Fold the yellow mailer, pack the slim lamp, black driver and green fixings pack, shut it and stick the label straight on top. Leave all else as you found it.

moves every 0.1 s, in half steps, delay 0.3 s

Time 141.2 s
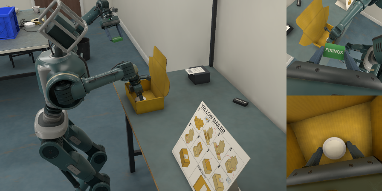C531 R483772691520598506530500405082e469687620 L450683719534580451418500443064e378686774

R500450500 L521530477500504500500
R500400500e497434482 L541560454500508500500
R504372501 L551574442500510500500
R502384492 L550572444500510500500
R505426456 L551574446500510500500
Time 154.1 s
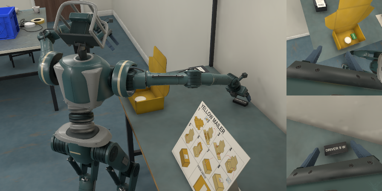C531 R632766679544578545572500431101e550697613 L446703735558580485475500403077e343680725

hold
R500500500500500500497
hold
R500498500500500500497
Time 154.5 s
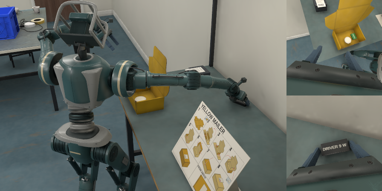C531 R632772679544578545571500430095e550701616 L446703735558580485475500403077e343680725

hold
R500500500500500500497
hold
R500500500500500500497
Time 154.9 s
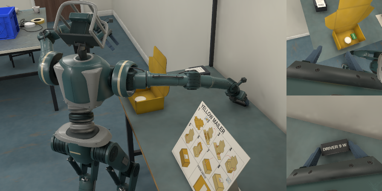C531 R632771679544578545571500430089e550701616 L446703735558580485475500403077e343680725

R500500500
hold
R500494500 L500488500
R500474500 L500452500
R492454508500498500500 L499416498
R469440531500494500500 L499398498
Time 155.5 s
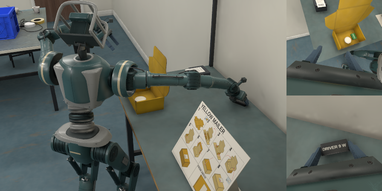C531 R632771679544578545571500430084e550701616 L446703735558580485475500403077e343680725

R446436554500492500500 L499410498
R435432565500490500500 L500448500
R435432565500490500500
R434432563500490500500 L500500500
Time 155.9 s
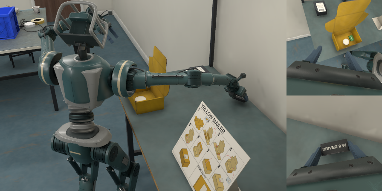C531 R629763682543578546573500431084e550696612 L446689735558580485475500403077e346674725

R435434565501490502500
R435434565501490502500
R435432565500490500500
R434432561500492500500
